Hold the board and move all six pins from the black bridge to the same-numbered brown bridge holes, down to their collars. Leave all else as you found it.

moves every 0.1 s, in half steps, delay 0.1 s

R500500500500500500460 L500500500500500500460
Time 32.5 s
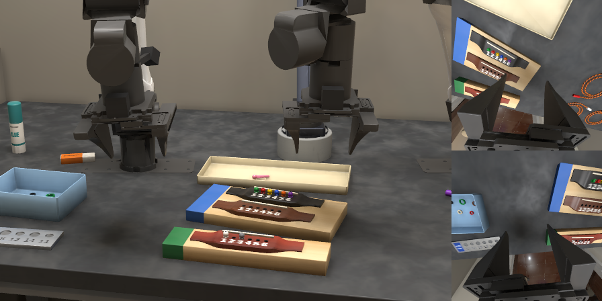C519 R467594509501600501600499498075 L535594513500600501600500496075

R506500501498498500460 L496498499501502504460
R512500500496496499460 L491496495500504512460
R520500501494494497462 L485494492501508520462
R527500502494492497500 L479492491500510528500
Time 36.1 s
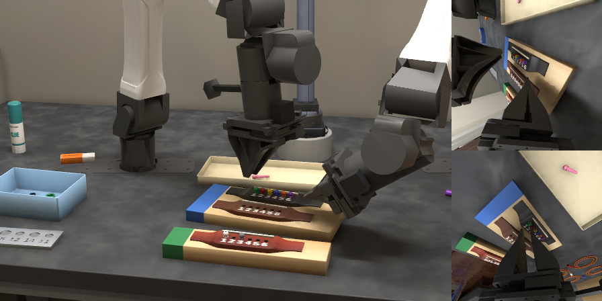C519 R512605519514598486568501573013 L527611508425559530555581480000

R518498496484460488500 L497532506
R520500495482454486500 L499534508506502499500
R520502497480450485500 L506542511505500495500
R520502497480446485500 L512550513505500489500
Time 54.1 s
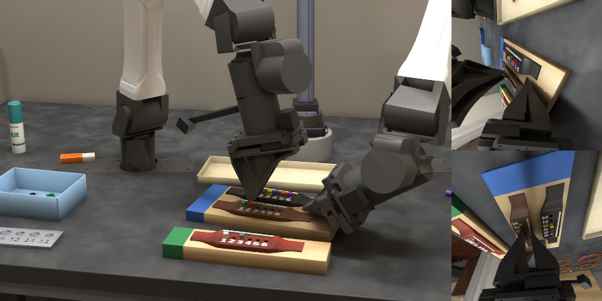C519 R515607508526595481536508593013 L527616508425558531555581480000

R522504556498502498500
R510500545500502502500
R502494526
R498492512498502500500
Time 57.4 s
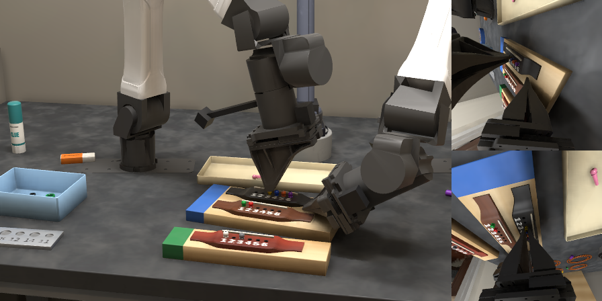C519 R520607517527595483535507594006 L527616508425558531555581480000

R487456496501498504500
R481476480499496508500
R483488462497494505500
R488492439496494499500
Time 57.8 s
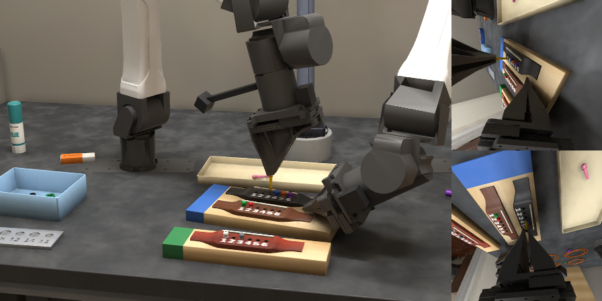C519 R519602516527595482534508594006 L527616508425558531555581480000

R488496425495494495500
R487504423495496495500
R486514441497496496500
R485522464502498498500
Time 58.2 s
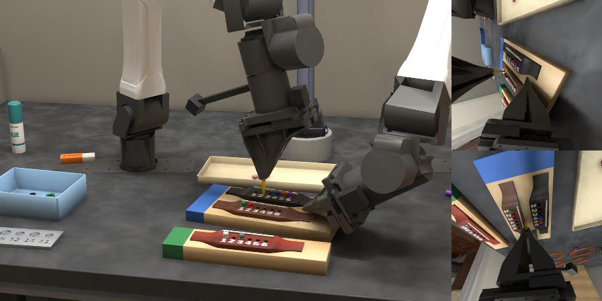C519 R515602507527594480535509593006 L527616508425558531555581480000

R492520483
R497514492504498499500
R502506498502498500500
R504498499500500500500
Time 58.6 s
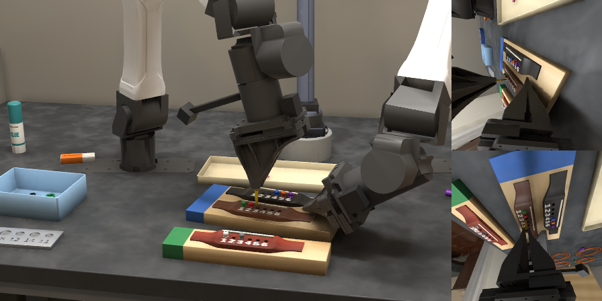C519 R513603503527594480535509593006 L527616508425558531555581480000

R504496499
hold
R502496500500500498500
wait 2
R508498499499498496500
R512498498499498494500
R512506498501498496500
R510514501504498497500
R508526501506498501500
R506534503509498505500
R505534503509500505500
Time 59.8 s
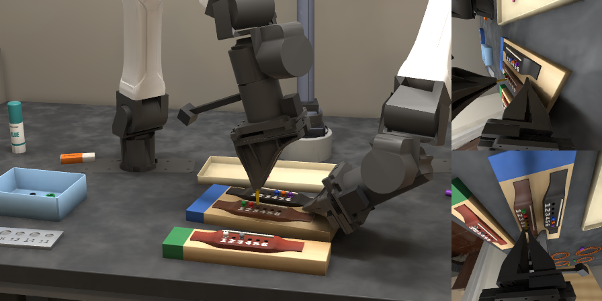C519 R514604504527594481535509593006 L527616508425558531555581481000

hold
R504514501504500501500
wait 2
R504518501500500502500
R502526500499502504500
R494538501501502506500
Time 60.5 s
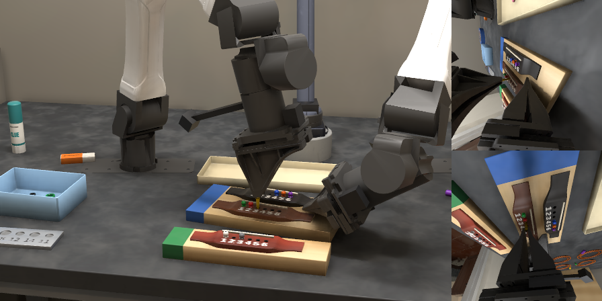C519 R514606504526595483535507594006 L527616508425558531555581481000

R482550504503502510500
R477558509508502511500
R470558518512502514500
R465558527514500516500
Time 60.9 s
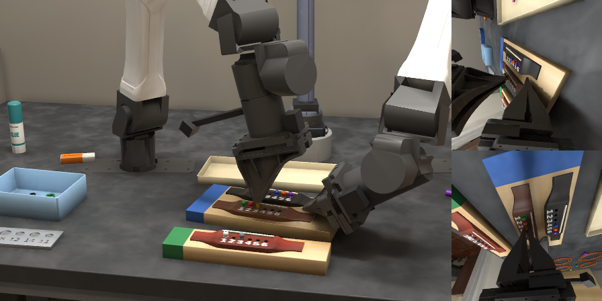C519 R514609504526595482535508593006 L527616508425558531555581481000

R462562533519500520500
R460562534
hold
hold
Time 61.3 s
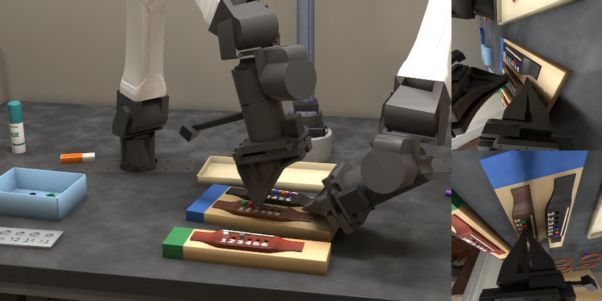C519 R514610504526595483535507593006 L527616508425558531555581481000

R476528519510500513500
R489508510503500506510
R493504507503500504507
R495500507
R496488503500500500500
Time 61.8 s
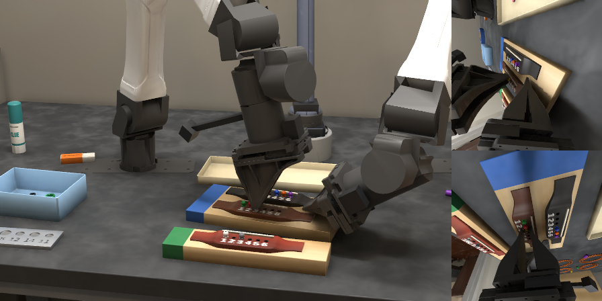C519 R514610504525595483535508593013 L527616508425558531555581481000

R500476502498502498500
R507470505497504496500
R515464510495506495500
R527468521493506493500
